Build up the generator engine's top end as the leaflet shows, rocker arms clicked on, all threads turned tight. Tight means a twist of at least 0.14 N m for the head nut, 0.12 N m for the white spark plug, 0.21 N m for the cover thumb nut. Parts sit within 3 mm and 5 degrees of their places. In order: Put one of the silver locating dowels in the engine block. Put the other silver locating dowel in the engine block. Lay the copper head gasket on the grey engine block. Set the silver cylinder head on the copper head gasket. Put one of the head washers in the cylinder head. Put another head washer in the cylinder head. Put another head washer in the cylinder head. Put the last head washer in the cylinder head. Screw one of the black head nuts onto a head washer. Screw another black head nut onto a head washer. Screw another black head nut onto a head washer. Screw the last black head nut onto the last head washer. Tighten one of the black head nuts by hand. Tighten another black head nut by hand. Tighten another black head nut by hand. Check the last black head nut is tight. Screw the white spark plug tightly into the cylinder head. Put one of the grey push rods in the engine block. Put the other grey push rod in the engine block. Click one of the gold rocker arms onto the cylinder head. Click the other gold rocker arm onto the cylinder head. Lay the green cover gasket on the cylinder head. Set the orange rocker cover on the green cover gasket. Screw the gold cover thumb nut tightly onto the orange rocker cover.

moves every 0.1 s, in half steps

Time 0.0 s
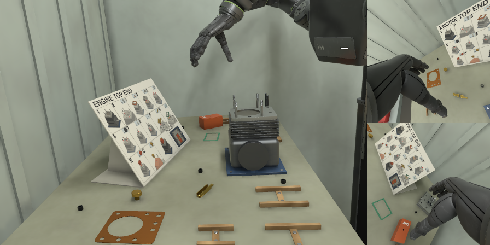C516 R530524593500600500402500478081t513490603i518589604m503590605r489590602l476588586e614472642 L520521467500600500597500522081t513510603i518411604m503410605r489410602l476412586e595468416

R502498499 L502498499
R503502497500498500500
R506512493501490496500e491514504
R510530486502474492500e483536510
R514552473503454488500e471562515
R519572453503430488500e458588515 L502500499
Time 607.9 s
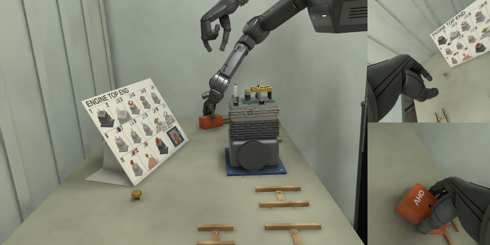C516 R523601611500600500462500592070t513498604i518581605m504580605r490581602l477579590e581507619 L522512456500600500600500491009t513476604i513445605m505463562r492466556l482467550e590461392

hold
Rt500506500i500495500m500495500r500495500l500494502
hold
Ri500495500m500495500r500495500
Rt500505500i500495500m500495500r500495500l499498499
Rt500505500i500495500m499495500r500495500l499504499
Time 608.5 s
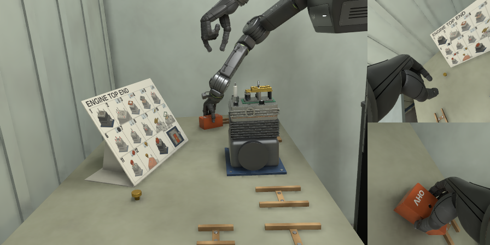C516 R523601611500600500462500592056t513505604i518573605m504573605r490574602l477571593e581507619 L522512456500600500600500491009t513476604i513445605m505463562r492466556l482467550e590461392

Rt500505500i500495500m499495500r500495500
Rt499500500i500495500m500495500r500495500
Rt500499500i500499500m501500500r500495500
Rt500509500i500497500m500499500r500495500
Rt501520498i500494499m500498499r500498500l500499500
Rt501526496i500489499m500494499r500497500
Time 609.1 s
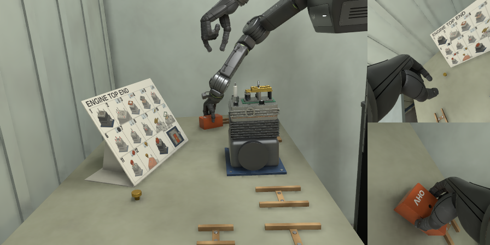C516 R523601611500600500462500592050t513507605i518570605m503570605r490569602l477575592e581507619 L522512456500600500600500491009t513476604i513445605m505463562r492466556l482467550e590461392

Ri500488499
Ri500486499m500492499l500499500
Rr500495499
Rl500498500
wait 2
R502484499t500524496l500499500
R503464497500498500500e498478514
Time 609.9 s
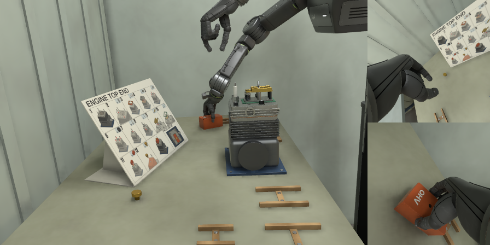C516 R523601611500600500462500592049t513508604i518569605m503569605r489569602l477572592e581506619 L522512456500600500600500491009t513476604i513445605m505463562r492466556l482467550e590461392

R504436485500488500500e505460528
R509412469500478500500e513444541
R515384452500466500500e520436547
R518366443500458500500t499524496r501496500l500499500e527428551
R520354435498454499500e528426547
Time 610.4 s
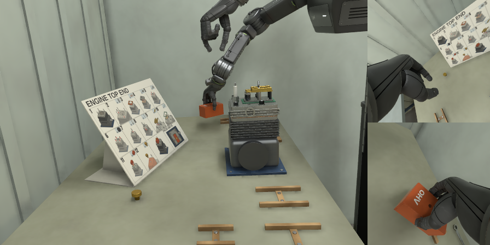C516 R525583605499600500448499585049t513508604i518569605m503569605r489569602l477571592e584496627 L522512456500600500600500491009t513476604i513445605m505463562r492466556l482467550e590461392

R521350433498452499500
R521348433500452500500
R521346433500452500500e519420528
R521346433500450500500e508406517
R521348431501450498500e504394514 Le498498501
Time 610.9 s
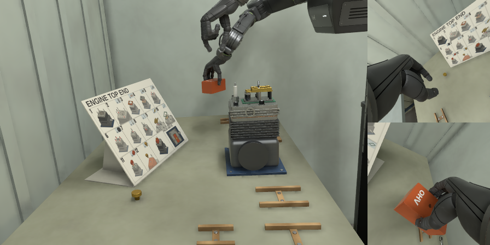C516 R528553592499600500423499564049t512508604i518569605m503570605r490569602l477570592e589481634 L522512456500600500600500491009t513476604i513445605m505463562r492466556l482467550e590461392

R523354423501444498500e508406508
R527364416501440498500e510422507
R530390407500432500500e504444499
R530418398500426500500e495460495
R531452395500424500500e484474489
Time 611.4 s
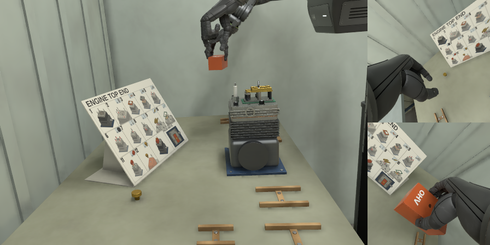C516 R533529575499600500404499527049t512508604i518569605m503570605r490569602l477570592e590466635 L522512456500600500600500491009t513476604i513445605m505463562r492466556l482467550e590461392

R530474392498422499500e476484483
R531490390498422499500e468496481
R532496391498420499500e463502475
R532498391500420500500e456500471
R532498391500420500500e450494463
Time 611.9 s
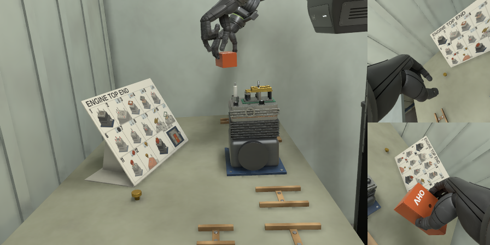C516 R539526554500600500403500474049t512508604i518569605m503570605r490569602l477570592e584464631 L521512456500600500600500491009t513476604i513445605m505463562r492466556l482467550e590461392

R532498391498420499500e447490458
R533498389498422499500e444488455
R531498390498422501500e441484444
R531496390498422501500
R531496390498420501500
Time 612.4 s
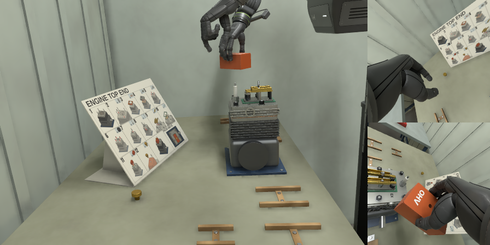C516 R545526532500600500430500429049t512508604i518569605m503570605r490569602l477570592e573462621 L521512456500600500600500491009t513476604i513445605m505463562r492466556l482467550e590461392

R532498391498420499500
R532498391498422499500
R529498394498426501500
R526502408498436501500
R521508425496448501500e461494425
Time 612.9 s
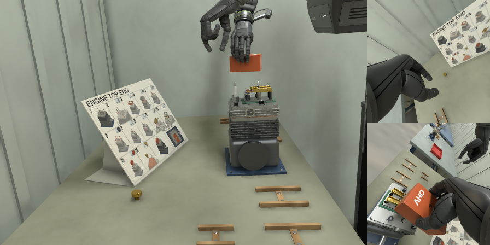C516 R551526512500600501475501403049t512508604i518569605m503570605r490569602l477570592e561457605 L521512456500600500600500491009t513476604i513445605m505463562r492466556l482467550e590461392

R516520450498464499500
R510528472498478499500
R508524488
hold
R504506499
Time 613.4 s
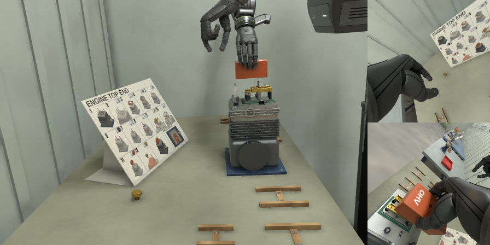C516 R553530505501600500491500400049t512508604i518569605m503570605r490569602l477570592e557459597 L521512456500600500600500491009t513476604i513445605m505463562r492466556l482467550e590461392

hold
hold
Rt501524496i499487498m501493499r500496500l500499500
R504498501
R517498499499498502500
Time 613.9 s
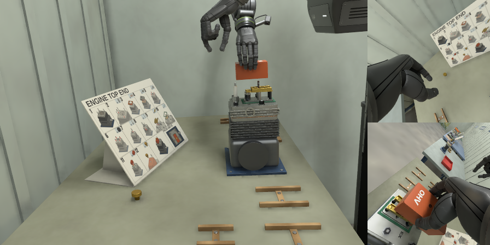C516 R553530504501600500491500400049t513508604i517569605m504570605r490569602l477570592e557459597 L522512456500600500600500491009t513476604i513445605m505463562r492466556l482467550e590461392

R530500496499494502500
R535512495
R528522497500496500500
R517534499
R508538500
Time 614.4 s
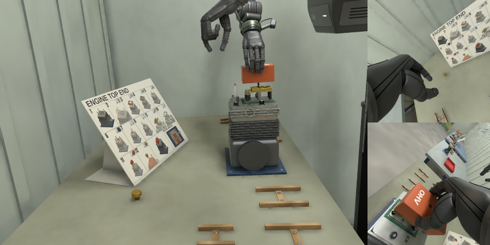C516 R558534504500600500494500400049t513508604i517569605m504570605r490569602l477570592e556462596 L522512456500600500600500491009t513476604i513445605m505463562r492466556l482467550e590461392

R504542501
R504542501
R504540501
R504536501
R503524503
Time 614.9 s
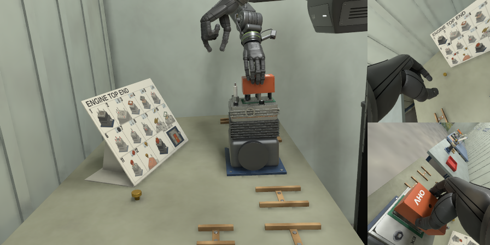C516 R558543503500600500494500400049t513508604i517569605m504570605r490569602l477570592e555469595 L522512456500600500600500491009t513476604i513445605m505463562r492466556l482467550e590461392

R503512503
hold
hold
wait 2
R502502501
R502508501
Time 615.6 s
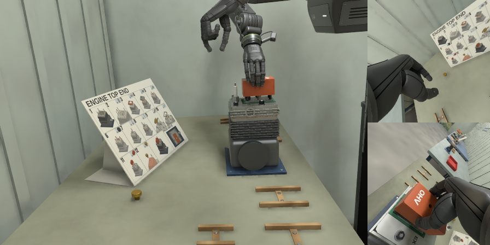C516 R558544504500600500494500400049t513508604i517569605m504570605r490569602l477570592e555470595 L522512456500600500600500491009t513476604i513445605m505463562r492466556l482467550e590461392

R502512501
R503512503
R503512503
R503512503e497502495
R504512501e498502493
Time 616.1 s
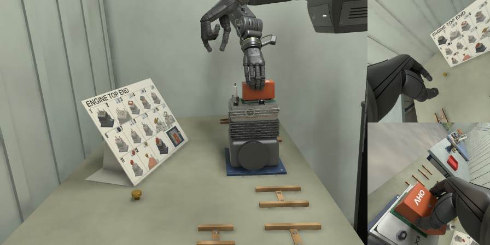C516 R558547504500600499494499400049t513508604i517569605m504570605r490569602l477570592e555472595 L522512456500600500600500491009t513476604i513445605m505463562r492466556l482467550e590461392

R504512501e498502493
Re499502498
hold
Rt502524495i500487498m499492499r500497500l500499500
R502498501
hold
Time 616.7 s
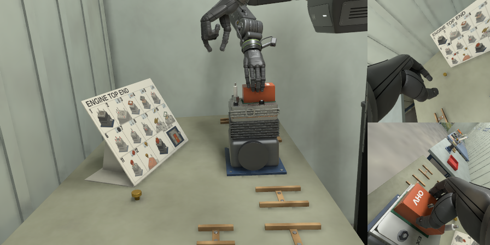C516 R558548503500600499494499400043t513512604i517567605m503567605r490568603l477569592e555472594 L522512456500600500600500491010t513476604i513445605m505463562r492466556l482467550e590461392

Rl500499500
hold
Rl500498500
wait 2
Rl500498500
R502498501500500500500
Rl500498500
Rl500498500
Rl500498500
R504500501t501523496i500488499r500497499
Rt500510499i500495500m500497500r500498500l500502500
Rt500499500i500501500m500501500r500501500l500505500
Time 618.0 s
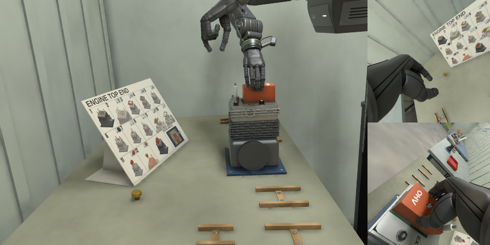C516 R557547503500600499494499400043t513511605i517566605m503567605r490567602l476564591e555472594 L522512456500600500600500491010t513476604i513445605m505463562r492466556l482467550e590461392

Rt500497500i500504500m500504500r500504500l500508500
Rt500497500i500504500m500504500r500504500l500508500
Rt500493500i500508500m500508500r500508500l501507500
Rt500492500i500509500m500508500r500509500l501507499
Rl501504499
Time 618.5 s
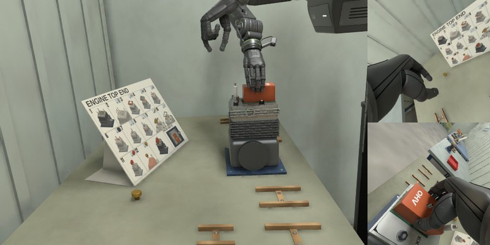C516 R558548503500600499494499400060t513503605i517576605m503575605r489576603l477576591e555472594 L522512456500600500600500491009t513476604i513445605m505463562r492466556l482467550e590461392

Ri501503500r500503499l500504499
hold
hold
hold
R503486503
R503468503
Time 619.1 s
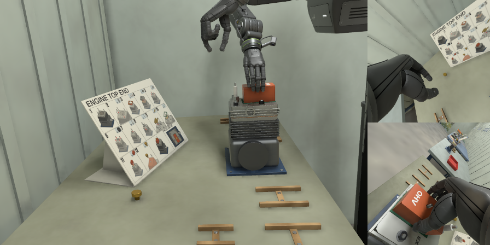C516 R558547503500600499494499400066t513500605i518579605m503578605r489579602l477579590e555472594 L521512456500600500600500491009t513476604i513445605m505463562r492466556l482467550e590461392

R503442503
R501426502
R491428504501506498500
R478442506501512498500
R451464511501526498500
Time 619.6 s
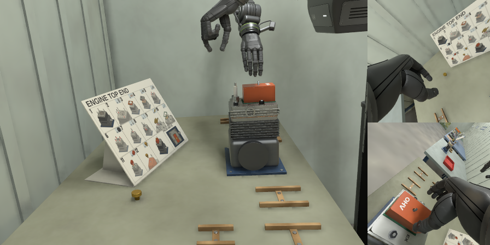C516 R555534504500600500490500400066t513500605i518579605m503578605r489579602l477579590e556463596 L522512456500600500600501491009t513476604i513445605m505463562r492466556l482467550e590461392

R424482518500540500500e507490512
R396492523502556501500
R378498528502566501500
R369500530501570502500
R369506530499568502500
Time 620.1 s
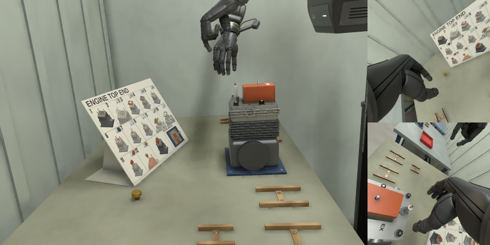C516 R534533508501600500453501412066t513500605i518579605m503578605r489579602l477579590e557463598 L521512456500600500600500491009t513476604i513445605m505463562r492466556l482467550e590461392

R384526528499562502500e493530490
R400554524499554502500
R416588520501546502500
R424612518501542502500
R433620517501538502500
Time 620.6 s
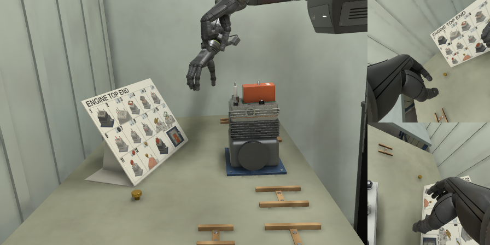C516 R514547512501600500425501433066t513500605i518579605m503578605r489579602l477579590e555473594 L522512456499600500600501491009t513476604i513445605m505463562r492466556l482467550e590461392

R442616515499532502500e494586461
R455594512499526502500e497566466
R471568508499518502500
R484542506
hold
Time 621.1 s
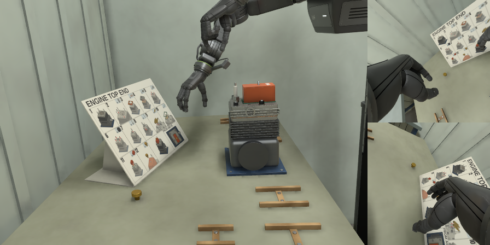C516 R506563514501600500416501445066t513500605i518579605m503578605r489579602l477579590e554485589 L522512456500600500600500491009t513476604i513445605m505463562r492466556l482467550e590461392

hold
hold
hold
hold
B501502500
B506509500
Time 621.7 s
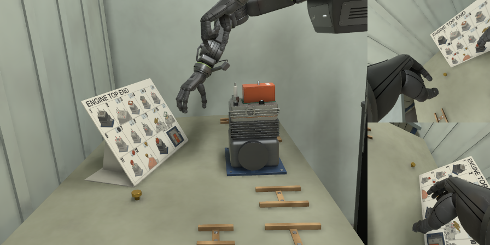C516 R506563513500600500416500445066t513500605i518579605m503578605r489579602l477579590e554486588 L521512456499600500600501491009t513476604i513445605m505463562r492466556l482467550e590461392

B512519500
B518529501
B522538501
B527546501
B530551501
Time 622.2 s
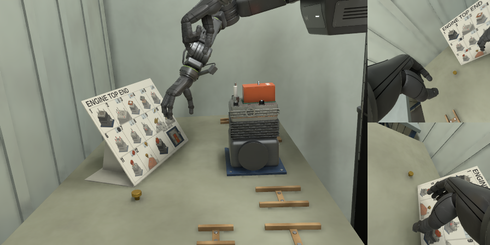C516 R492563495500600500416500445066t513500605i518579605m503578605r489579602l477579590e542486572 L508512437500600500600500492009t513476604i513445605m505463562r492466556l482467550e578461376

B533554502
B534556502
B534556501
B532554501
B530550501
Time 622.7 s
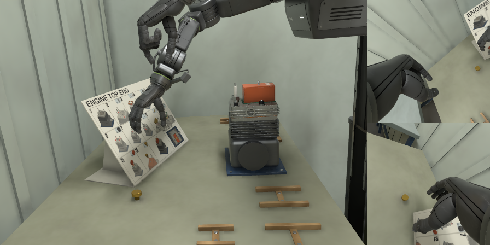C516 R472563465500600500417501445066t513500605i518579605m503578605r489579602l477579590e522486543 L488512408500600500600500492009t513476604i513445605m505463562r492466556l482467550e559461348

B527544501
B522537501
B517528501
B511519500
B505509500
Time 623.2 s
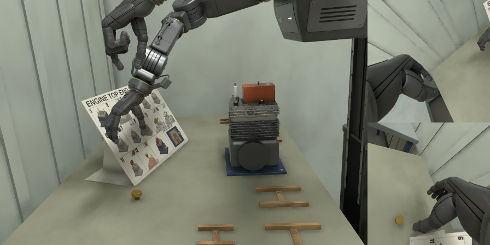C516 R461563450500600500417501444066t513500605i518579605m503578605r489579602l477579590e509486526 L477512392500600500600500492009t513476604i513445605m505463562r492466556l482467550e547461330

hold
hold
hold
hold
hold
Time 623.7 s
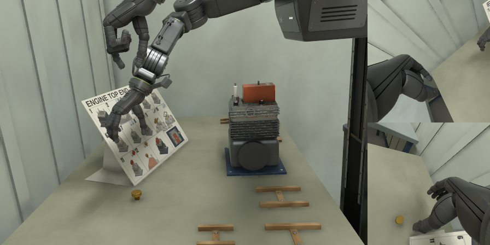C516 R462563451500600500417500444066t513500605i518579605m503578605r489579602l477579590e509486525 L478512393499600500600501492009t513476604i513445605m505463562r492466556l482467550e547461330

hold
hold
R503496505500502500500
R503498503
hold
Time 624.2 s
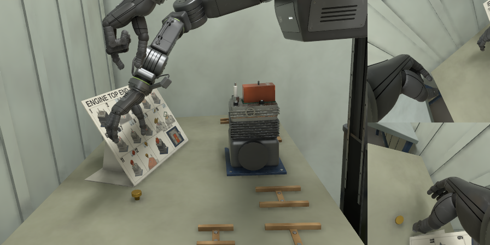C516 R461563450500600500416501445066t513500605i518579605m503578605r489579602l477579590e509486525 L478512393499600500600501492009t513476604i513445605m505463562r492466556l482467550e547461330

R502500501500500500500
hold
hold
R503514503t500504500i500495500m501496500r500495500l500495501
R503536503t500510500i500490500m501490500r500489500l500490501
